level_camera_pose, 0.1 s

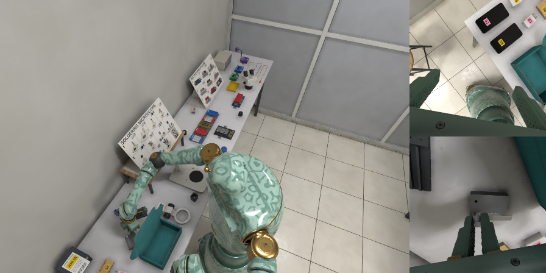R -390 1361 529, -13 98 -13, 73 0 -69, 11. L -99 1109 213, -28 96 -9, -29 1 96, 110. Base. Camera 1443, 1 75 67, 100 -1 0
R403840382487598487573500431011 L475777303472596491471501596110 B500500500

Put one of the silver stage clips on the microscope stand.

R403831381489598486581501441000 L475773303472596491471501596110
